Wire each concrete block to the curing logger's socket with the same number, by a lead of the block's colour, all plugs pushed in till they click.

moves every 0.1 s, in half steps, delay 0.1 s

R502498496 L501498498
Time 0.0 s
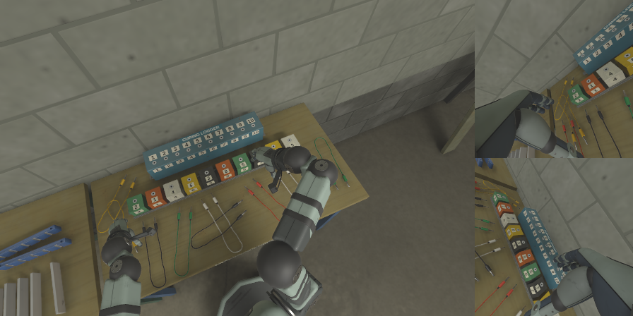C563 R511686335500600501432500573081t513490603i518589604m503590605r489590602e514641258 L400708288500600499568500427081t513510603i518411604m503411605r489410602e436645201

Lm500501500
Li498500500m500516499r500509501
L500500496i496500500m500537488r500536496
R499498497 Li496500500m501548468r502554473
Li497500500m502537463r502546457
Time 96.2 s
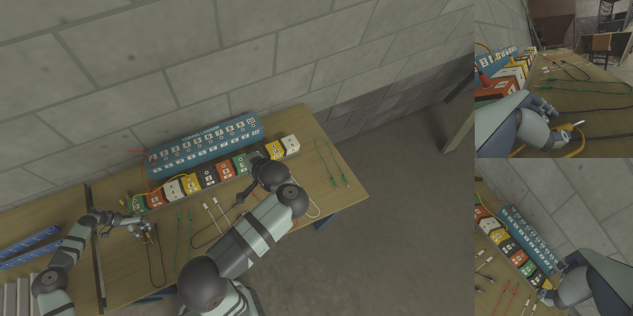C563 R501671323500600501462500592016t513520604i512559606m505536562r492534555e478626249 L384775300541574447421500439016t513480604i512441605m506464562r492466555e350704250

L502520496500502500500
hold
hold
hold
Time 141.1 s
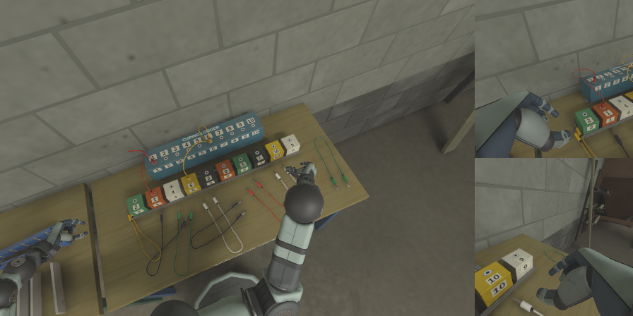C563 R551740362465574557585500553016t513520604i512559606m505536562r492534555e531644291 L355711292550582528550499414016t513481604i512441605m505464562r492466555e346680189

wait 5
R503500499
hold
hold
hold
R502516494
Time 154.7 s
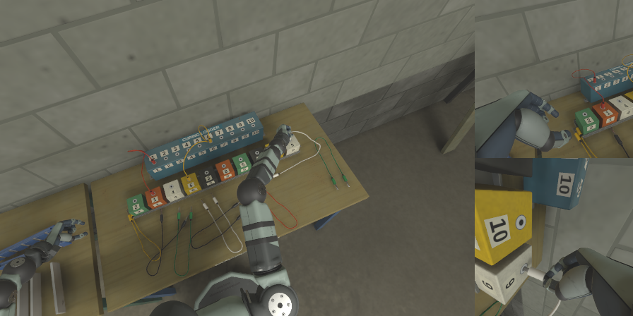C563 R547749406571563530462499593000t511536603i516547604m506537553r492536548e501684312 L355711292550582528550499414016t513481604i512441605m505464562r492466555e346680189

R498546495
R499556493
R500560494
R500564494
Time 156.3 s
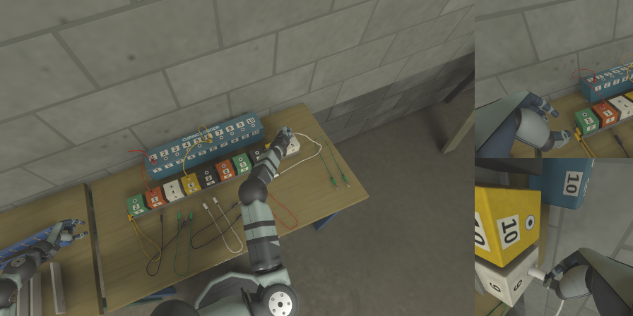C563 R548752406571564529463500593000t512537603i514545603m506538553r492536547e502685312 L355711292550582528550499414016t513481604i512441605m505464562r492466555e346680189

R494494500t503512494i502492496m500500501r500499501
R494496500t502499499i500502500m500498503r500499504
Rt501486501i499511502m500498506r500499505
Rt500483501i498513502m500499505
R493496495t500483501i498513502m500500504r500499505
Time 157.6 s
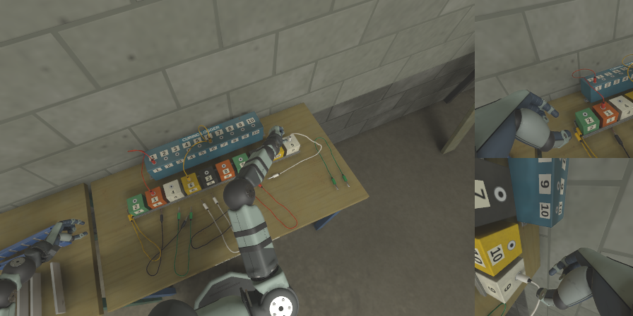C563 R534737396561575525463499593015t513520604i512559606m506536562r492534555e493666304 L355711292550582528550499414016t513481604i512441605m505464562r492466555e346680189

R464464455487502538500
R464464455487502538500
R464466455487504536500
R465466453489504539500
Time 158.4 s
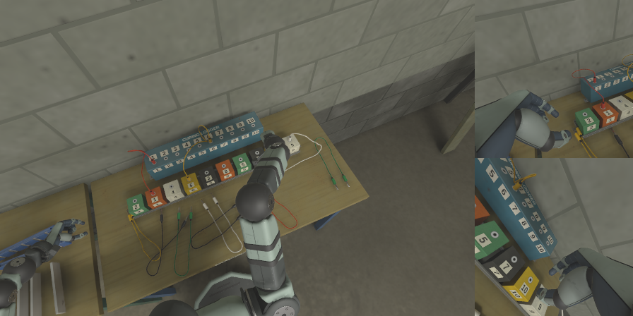C563 R516723375511599507469497595015t513520604i512559606m506536562r492534555e505643291 L355711292550582528550499414016t513481604i512441605m505464562r492466555e346680189

R466472451487504538500
R466472451489502539500
R466474451489502537500
R466474451487504536500e533482477
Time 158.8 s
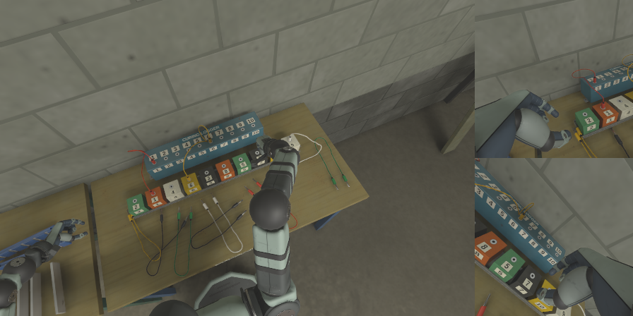C563 R509718366487599499471497596015t513520604i512559606m506536562r492534555e513637284 L355711292550582528550499414016t513481604i512441605m505464562r492466555e346680189

R467474450487504538500e533484477
R467476450487502538500
R469478455487502538500
R473482461487504536500
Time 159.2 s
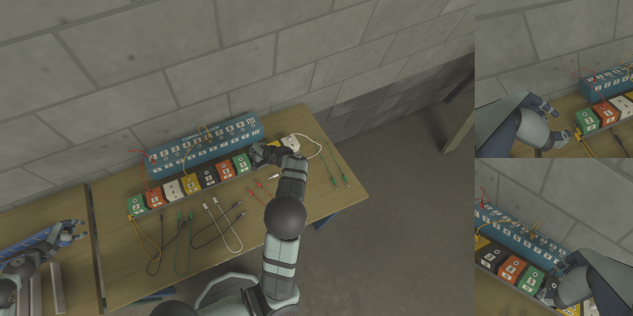C563 R500713355461591491474499597015t513520604i512559606m506536562r492534555e521633279 L355711292550582528550499414016t513481604i512441605m505464562r492466555e346680189

R481486468489504532500
R486490475491502527500
R495496487496500516500
hold
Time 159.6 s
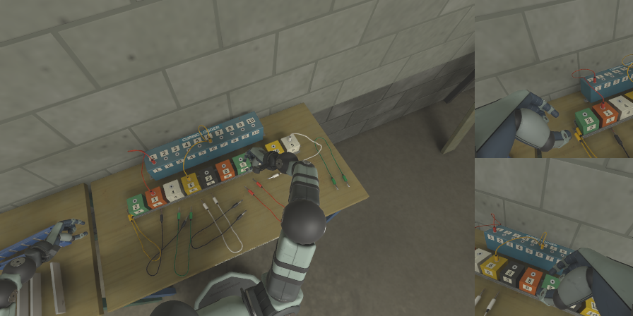C563 R496711350444582486476500597015t513520604i512559606m506536562r492534555e528633278 L355711292550582528550499414016t513481604i512441605m505464562r492466555e346680189

hold
hold
hold
B500497500
B500491500
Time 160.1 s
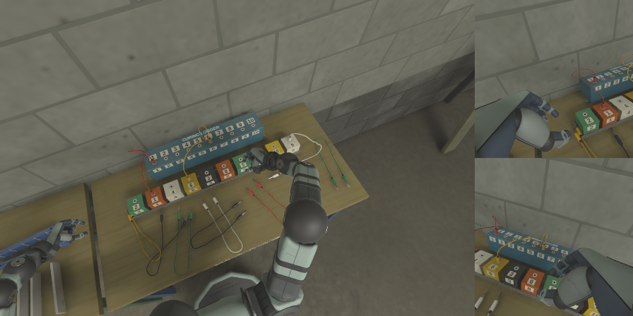C563 R496711350444582486476500597015t513520604i512559606m506536562r492534555e529634278 L355712292550582528550499414016t513481604i512441605m505464562r492466555e346680189

B500484500
R508500501 B500477500
B500471500
B500465500
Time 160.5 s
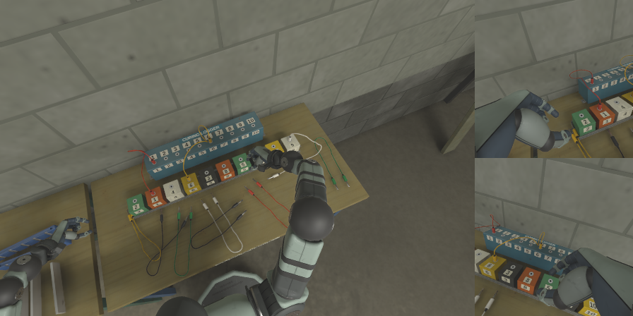C563 R503711353444582486476500597015t513520604i512559606m506536562r492534555e537634282 L361712295550582528550499414016t513481604i512441605m505464562r492466555e354680193

B500460499
B501455499
B501449500
B501444500
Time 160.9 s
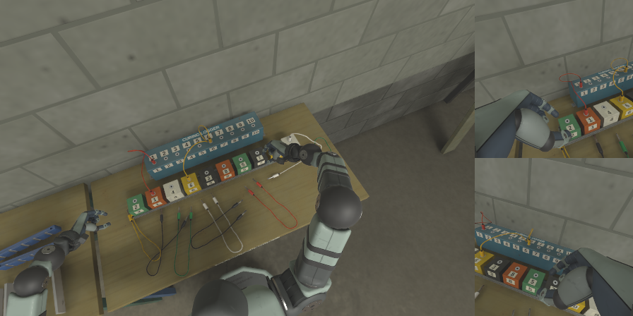C563 R520711360444582486476500597015t513520604i512559606m506536562r492534555e555634289 L378711302550582528550499414016t513481604i512441605m505464562r492466555e371680200

B500440499
B500437499
B500434499
B501432500
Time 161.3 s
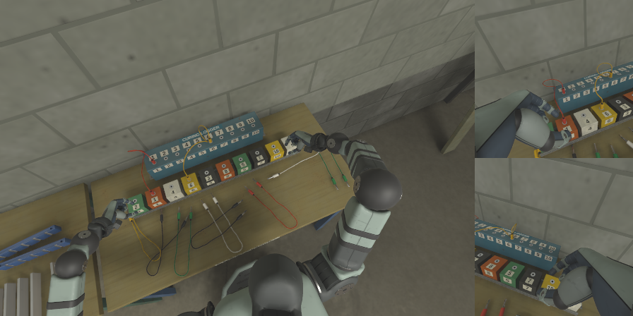C563 R547711371444582486476500597015t513520604i512559606m506536562r492534555e579634298 L406711313550582528550499413016t513481604i512441605m505464562r492466555e396680210

B501429500
B501427500
B500426499
B500426499
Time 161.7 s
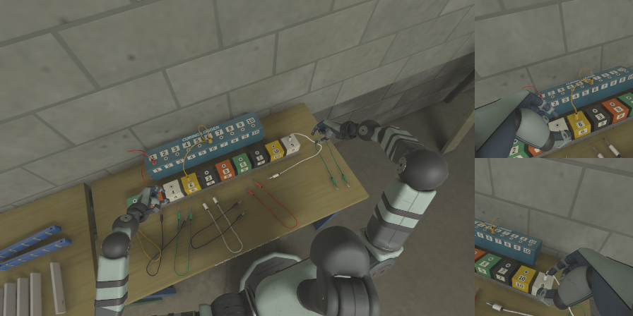C563 R572711381444582486476500597015t513520604i512559606m506536562r492534555e607634310 L430712324550582528550499413016t513481604i512441605m505464562r492466555e424680222

B500426499
B501427499
B501429499
B500432500
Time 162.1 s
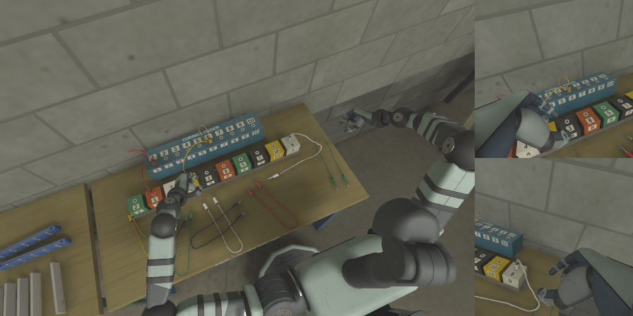C563 R601711393444582487476500597015t513520604i512559606m506536562r492534555e636634322 L459711336550582528550499413016t513481604i512441605m505464562r492466555e453680234

B500435500
B501438499
B501442499
B500446500
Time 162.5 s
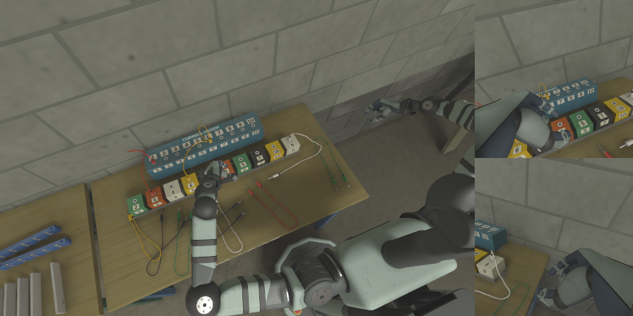C563 R630711404444582487477500597015t513520604i512559606m506536562r492534555e661634332 L488711348550582528550499413016t513481604i512441605m505464562r492466555e477680244

B500450500
B500456499
B500461499
B500467500
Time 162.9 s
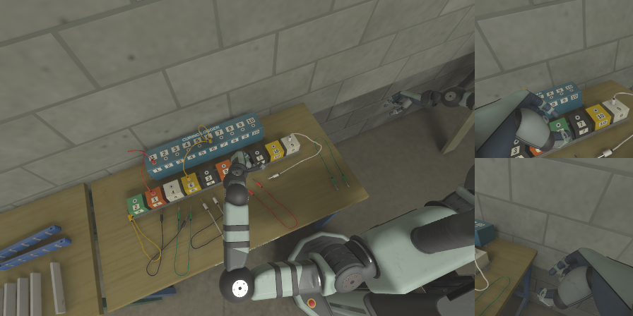C563 R646711411444582487477500597015t513520604i512559606m506536562r492534555e679634339 L504711354550582527550499413016t513481604i512441605m505464562r492466555e495680252

B501473500
B501480500
B500486500
B500493500
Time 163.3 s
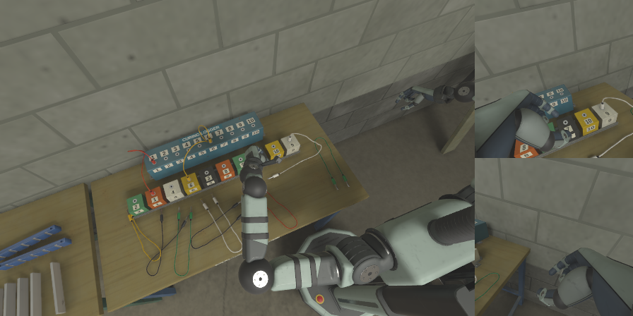C563 R657711415444582487477500597015t513520604i512559606m506536562r492534555e688634342 L515711359550582527550499413016t513481604i512441605m505464562r492466555e504680255

hold
hold
hold
hold
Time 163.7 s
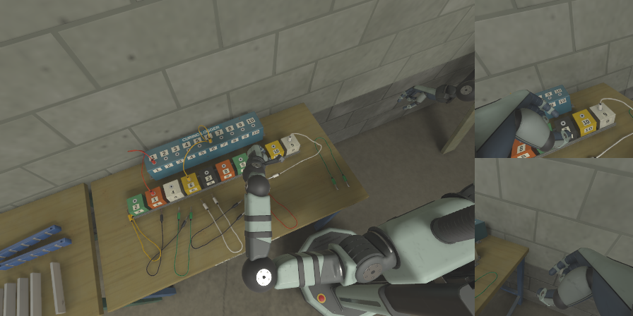C563 R656711415444582487477500597015t513520604i512559606m506536562r492534555e688634342 L514712359550582528550499413016t513481604i512441605m505464562r492466555e504680255

hold
hold
hold
hold
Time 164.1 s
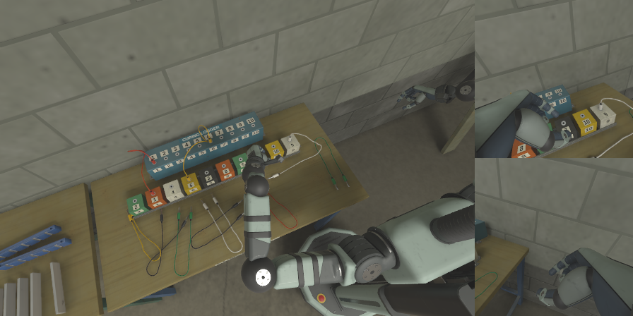C563 R657711415444582487477500597015t513520604i512559606m506536562r492534555e688634342 L515711359550582528550499413016t513481604i512441605m505464562r492466555e504680255

L500524500501502498500
L501552503502504496500
L501582503504504495500
L500598504504504495500
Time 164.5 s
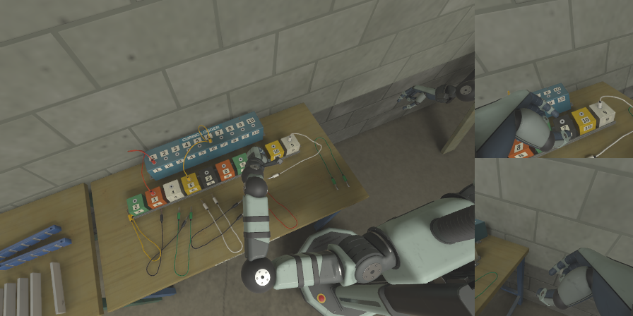C563 R657711415444582487477500597015t513520604i512559606m506536562r492534555e688634342 L515719359552581527548499412016t513481604i512441605m505464562r492466555e504684255

L503608503504504495500
L503608503504506495500
L505610504504506495500
L506606507504504495500
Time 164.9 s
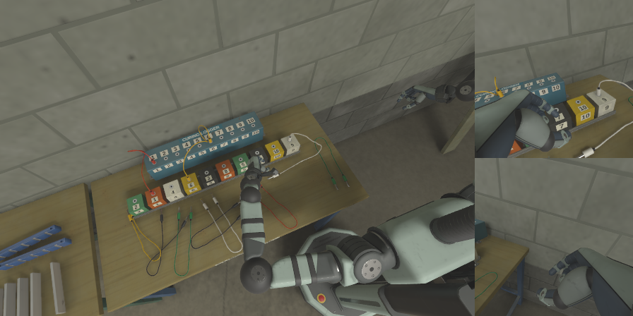C563 R657711415444582487477500597015t513520604i512559606m506536562r492534555e688634342 L515745360557578527544499410016t513481604i512441605m505464562r492466555e503689256

L508602506504504495500
L508596506504504495500
L509576504504504495500
L509554504503504497500
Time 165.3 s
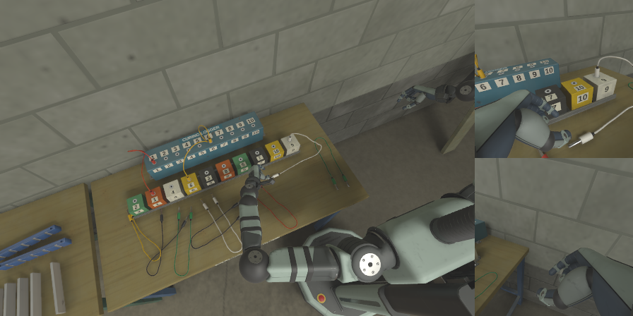C563 R657711415444582487477500597015t513520604i512559606m506536562r492534555e688634342 L517763361560575527541499409016t513481604i512441605m505464562r492466555e502693264

L508526501
L504508500501500498500
hold
L501496498500500500500
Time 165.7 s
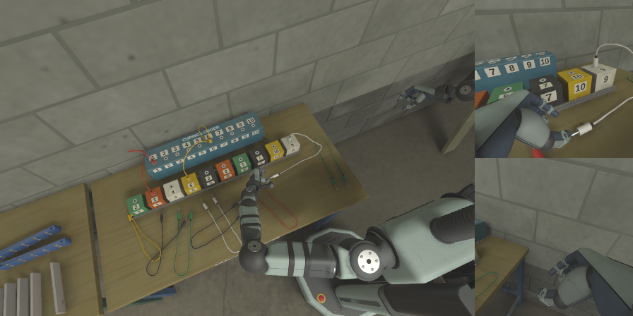C563 R657711415444582487477500597015t513520604i512559606m506536562r492534555e688634342 L518769362562574527540500409016t513481604i512441605m505464562r492466555e502694267

hold
L504500500
L518504503
L534510507
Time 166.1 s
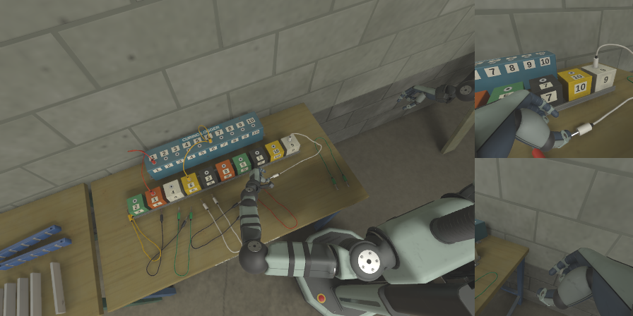C563 R657711415444582487477500597015t513520604i512559606m506536562r492534555e688634342 L518769362561574527540500408016t513481604i512441605m505464562r492466555e502694267

L539520510500502500500
L536526508
L528530505
L520530504
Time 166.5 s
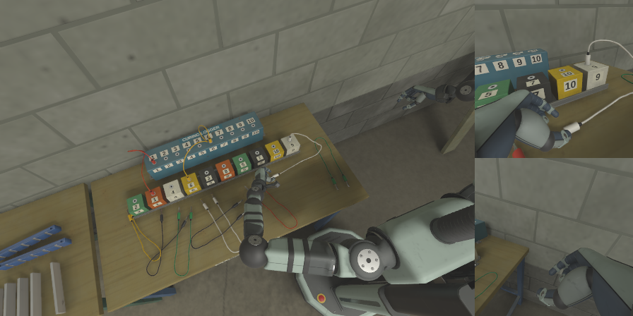C563 R657711415444582487477500597015t513520604i512559606m506536562r492534555e688634342 L525773364562574526539500408016t513481604i512441605m505464562r492466555e502695273

L510526502
L506518500500502500500
L503508499e501510503
hold
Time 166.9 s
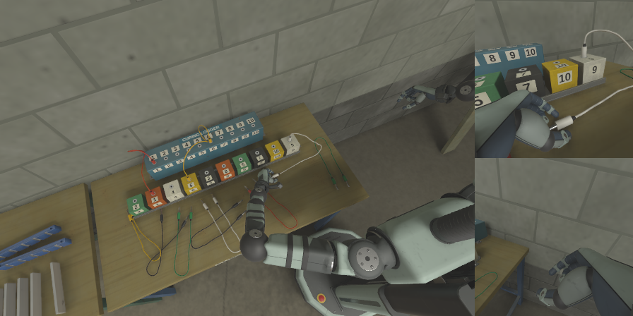C563 R657711415444582487477500597015t513520604i512559606m506536562r492534555e688633342 L528778365562574526538500408016t513480604i512441605m505464562r492466555e502698275

hold
hold
Lt499500500
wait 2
L502500501
hold
Lt499499500
hold
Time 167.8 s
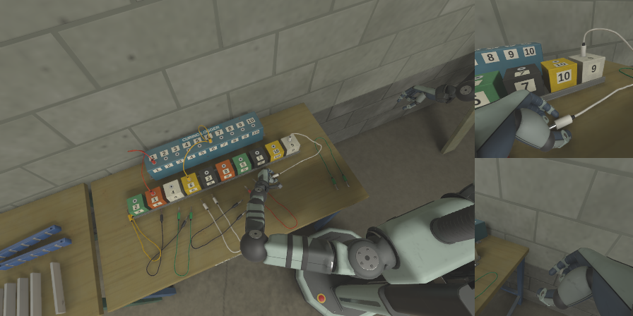C563 R657711415444582487477500597015t513520604i512559606m506536562r492534555e688633342 L527779365562574526538500408016t514480605i513441605m505464562r492466555e502698275

hold
L503502499
L503504499
Lt498499500
L501504498
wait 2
L503506499t499496500i500504500
Lt499494500i500505500
Li500505500
L502502496t498494500i500506500
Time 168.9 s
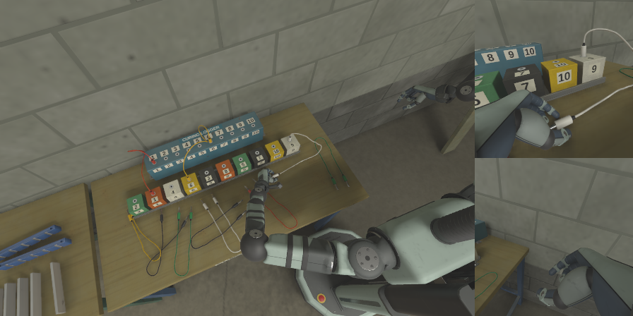C563 R657711415444582487477500597015t513520604i512559606m506536562r492534555e688634343 L527779365562574526539500408011t514477605i513443606m505463562r492466555e502698276

Lt498494500i500507500
Lt499495500i501507500
Lt499494499i501507499
Lt499496499
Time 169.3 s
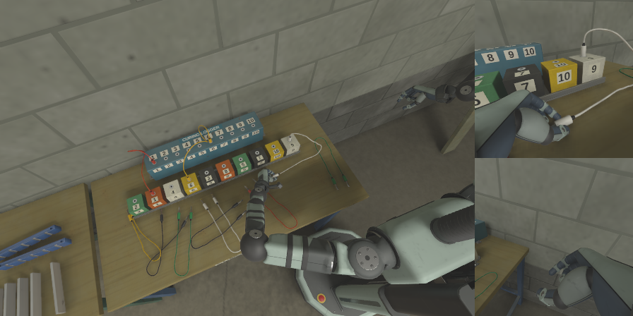C563 R657711415444582487477500597015t513520604i512559606m506536562r492534555e688634342 L527779365562574526538500408004t514473605i513449606m505463562r492466555e502698275

Lt499492497i501508497m500500499
Lt500487495i502513495m500500497r500500498
Lt500483494i503516494
Lm500500497r500500497
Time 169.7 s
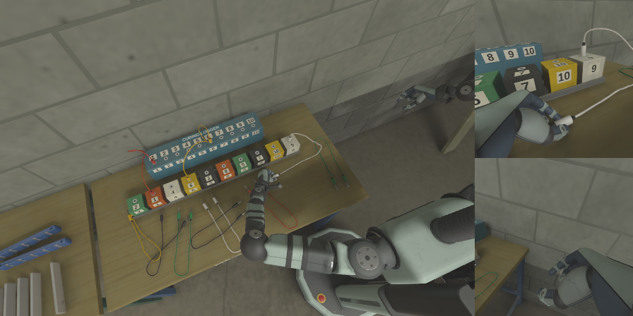C563 R657711415444582487477500597015t513520604i512559606m506536562r492534555e688634342 L527779365562574526538500408002t514472605i514451605m505463560r492466554e502698275

L503500499i502515494m500500497
L503490499r500500498
L503476499m500500497r500500498
L501458498t501486495i501513495r500500498
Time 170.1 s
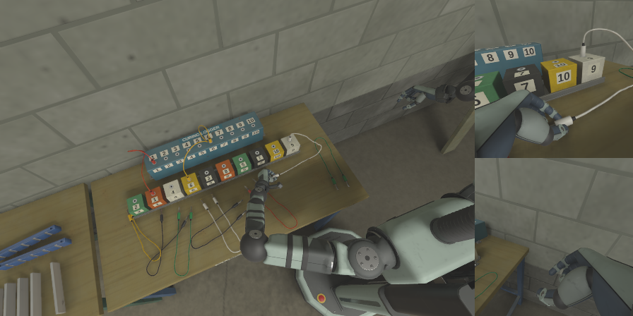C563 R657711415444582487477500597015t513520604i512559606m506536562r492534555e688634342 L528777365562574525538499408002t513472605i513451605m505463557r492466551e502697274

L502444496501500503500t501491497i501508497m500500497r500500498
L501430498501502509500t502492498i501507498r500500498
L503418499500504515500m500499498r500499498
L503402503500508522500
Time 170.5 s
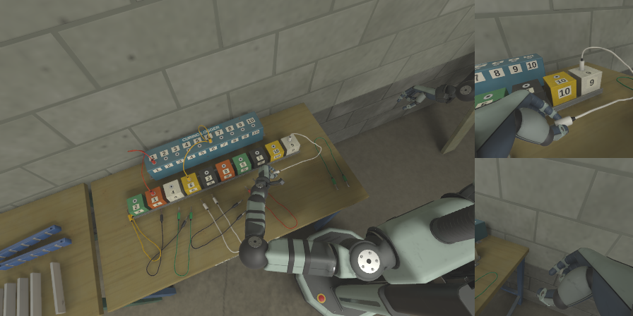C563 R657711415444582487477500597015t513520604i512559606m506536562r492534555e688633342 L527761365557579525537503407003t514472605i513450606m505463554r492465549e502691268

L502392505498510525500i501509497
L501388507497510529500
L498388510498510532500r500499500
L497390514499510530500i501507498
